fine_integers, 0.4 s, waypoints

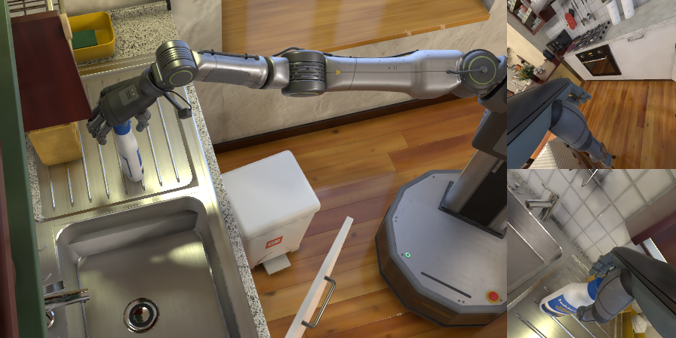R 651 -925 1092, 0 -25 -97, 82 -56 14, 72, tips 18 11 148, 25 102 150, 5 100 149, -15 101 145, -32 100 132. L 444 405 1195, 0 0 -100, -100 0 0, 114, tips 18 13 147, 25 -124 148, 5 -124 149, -15 -125 145, -33 -123 122. Camera 1197 -324 2241, -46 -22 -86, -48 88 4
65113,-92466,109215,25920,13381,-1704,7189,1798,1087,14826,2475,10158,14956,509,9954,14929,-1468,10090,14466,-3151,9983,13162,44433,40488,119467,22222,-22201,-32,11420,1790,1259,14702,2509,-12407,14843,476,-12448,14911,-1495,-12527,14466,-3344,-12295,12239

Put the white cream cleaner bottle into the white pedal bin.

65074,-92448,104904,25923,13696,-1843,6756,1798,1496,14828,2474,9958,14956,509,9815,14930,-1473,10085,14466,-3313,10306,13025,44428,40505,119459,22223,-22203,-7,11420,1790,1258,14702,2510,-12407,14843,476,-12447,14911,-1495,-12527,14466,-3344,-12295,12239
